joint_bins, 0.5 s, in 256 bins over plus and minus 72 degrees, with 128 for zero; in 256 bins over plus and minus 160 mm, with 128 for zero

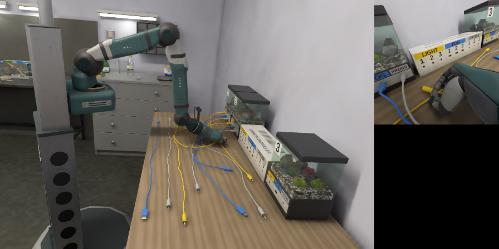R joints 31 61 112 -52 66, 593 -272 6, 76 19 -62, 22 -98 -2, 0, tips 18 35 108, 19 51 108, 6 45 63. Torso joints 659. Base. Camera -175 -1076 491, 53 77 -35, 83 -54 8

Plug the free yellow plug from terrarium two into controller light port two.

135 118 145 128 142 0 126 121 135 126 134 134 128 128 126 128 128 128 128
